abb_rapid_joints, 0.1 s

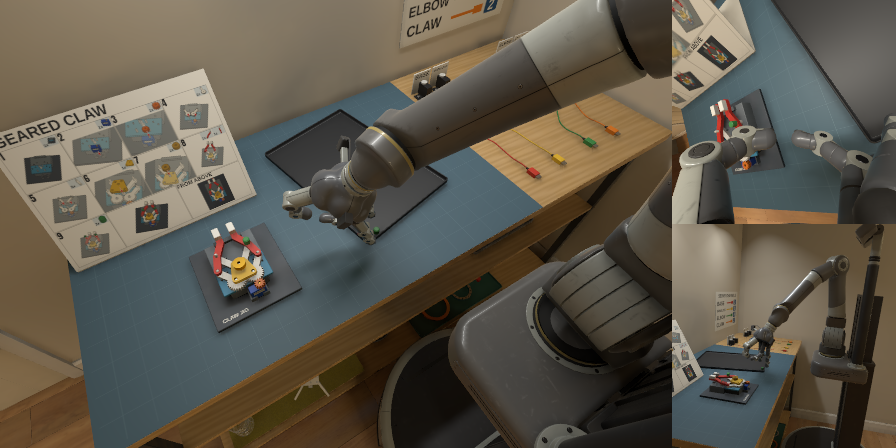R joints -85 0 -54 138 2 12 141, 471 251 902, 45 29 -85, -36 -81 -46, 18, tips 0 -22 157, 30 125 157, 0 20 160, -30 125 157. Torso joints 627. Base. Camera 53 415 1474, 53 -27 -80, -50 -87 -4
MoveAbsJ [-84.5,-0.1,-53.7,137.5,1.5,12.2,141.3], vmax, fine, tool0;
g_MoveTo 17.9;
Set_thumb [0.0,-21.6,157.4];
Set_index [30.3,125.0,156.5];
Set_middle [0.0,19.6,160.3];
Set_ring [-30.3,124.7,157.0];
Set_torso [626.6];
Set_base [0.0,0.0,0.0];

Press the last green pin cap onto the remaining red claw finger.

MoveAbsJ [-81.4,-4.3,-51.1,139.9,-20.2,14.1,159.0], vmax, fine, tool0;
g_MoveTo 17.8;
Set_thumb [0.0,-21.7,157.5];
Set_index [30.3,125.4,156.6];
Set_middle [0.0,20.0,159.5];
Set_ring [-30.3,125.6,156.3];
Set_base [0.0,0.1,0.0];
